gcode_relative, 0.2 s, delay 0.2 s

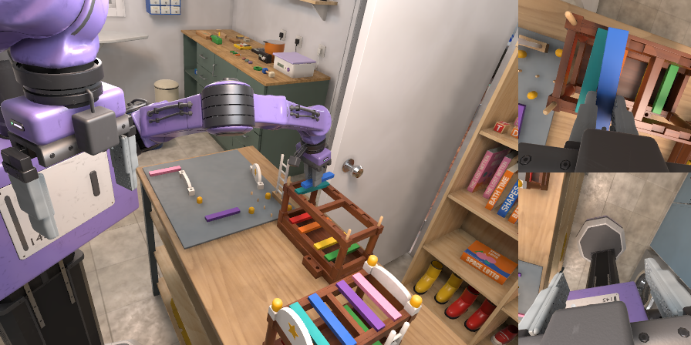R 348 -90 544, 0 0 -100, 0 -100 0, 94. L 413 577 238, 10 24 -97, 92 -38 0, 21. Base. Camera 644 -273 793, -37 76 -54, 87 49 10

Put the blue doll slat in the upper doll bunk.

T2 G91 G1 X0.5 Y-0.4 Z-1.6 A0.0 B0.0 C0.0 S11.8
